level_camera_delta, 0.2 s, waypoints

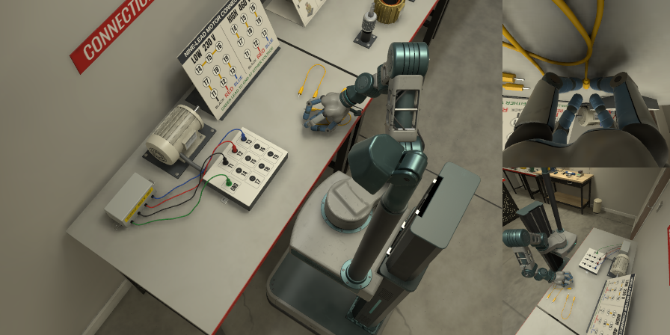R 143 1513 954, -67 74 -3, -49 -48 -73, 25, tips 0 -22 157, 22 0 157, 0 23 157, -23 0 157. Base. Camera 1539, -4 89 46, 100 5 0

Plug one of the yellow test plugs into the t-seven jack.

R500504500500500500479t500510496i485500493m500484493r516500493 B500500500
